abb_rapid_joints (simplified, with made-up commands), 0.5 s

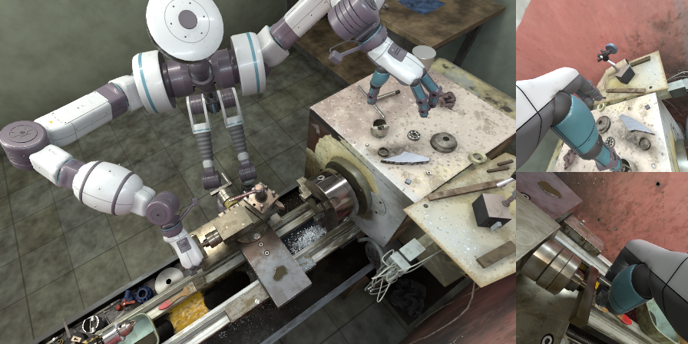R joints -35 134 59 114 -120 52 -122, 764 -153 313, 6 -14 -99, 94 35 1, 0, tips 20 51 152, 25 64 155, 9 56 78. L joints 30 131 27 104 88 -87 69, 639 492 763, 5 22 -97, -71 -68 -19, 109, tips 22 7 153, 30 -123 155, 6 -123 154. Torso joints 354. Camera 1152 65 1342, -57 6 -82, 21 98 -8
T_ROB_R: MoveAbsJ [-35.0,133.7,59.0,113.8,-119.8,52.1,-122.5], v10, fine, tool0;
T_ROB_R: g_MoveTo 0.0;
T_ROB_R: Set_thumb [19.9,51.4,152.1];
T_ROB_R: Set_index [25.2,63.8,154.8];
T_ROB_R: Set_middle [8.6,56.5,78.2];
T_ROB_L: MoveAbsJ [29.7,130.7,26.8,104.3,87.6,-87.2,68.6], v10, fine, tool0;
T_ROB_L: g_MoveTo 109.5;
T_ROB_L: Set_thumb [21.5,6.9,153.1];
T_ROB_L: Set_index [29.8,-123.2,154.8];
T_ROB_L: Set_middle [5.9,-122.8,154.4];
Set_torso [353.7];

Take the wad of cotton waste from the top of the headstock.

T_ROB_R: MoveAbsJ [-35.3,130.3,57.9,119.3,-124.3,53.2,-119.3], v80, fine, tool0;
T_ROB_R: Set_thumb [21.8,61.3,147.9];
T_ROB_R: Set_index [27.9,50.0,150.1];
T_ROB_R: Set_middle [8.6,57.4,75.3];
T_ROB_L: MoveAbsJ [42.2,118.1,16.3,104.6,82.5,-89.8,60.5], v300, fine, tool0;
T_ROB_L: g_MoveTo 109.6;
T_ROB_L: Set_thumb [21.7,7.2,153.1];
T_ROB_L: Set_index [29.8,-123.4,154.2];
T_ROB_L: Set_middle [5.9,-123.0,154.4];
